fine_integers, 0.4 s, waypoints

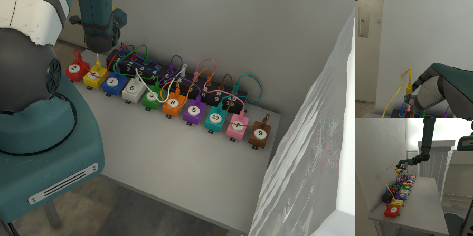R 448 447 983, 11 65 -75, 91 23 33, 3, tips 18 35 124, 16 60 125, 7 45 63. Base. Camera -12 -411 1653, 46 48 -75, 79 -60 9
44761,44727,98315,-15270,-22129,-9198,315,1757,3468,12376,1556,6032,12501,695,4535,6298,0,0,0

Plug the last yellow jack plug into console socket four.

44886,44615,98305,-15330,-22156,-9166,0,1855,4109,12178,1666,5362,12318,689,4498,6256,0,1,-1
